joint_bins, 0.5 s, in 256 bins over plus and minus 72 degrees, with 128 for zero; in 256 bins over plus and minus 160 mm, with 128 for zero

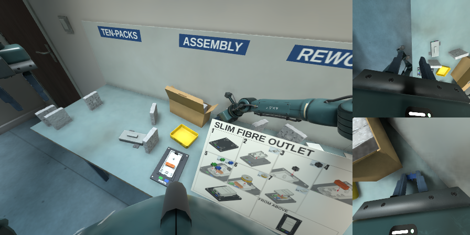R joints 86 38 -119 67 -67 26 -19, 643 -232 21, 47 34 -82, 59 -81 0, 25. L joints 117 73 -91 103 -76 112 84, 391 382 325, 1 -1 -100, 77 -64 1, 45. Torso joints 441. Base. Head 0 43. Camera 112 0 524, 73 0 -68, 0 -100 0

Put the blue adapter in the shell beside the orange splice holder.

142 132 122 140 117 139 120 45 128 128 128 128 128 128 128 104 128 128 128 128 128 128
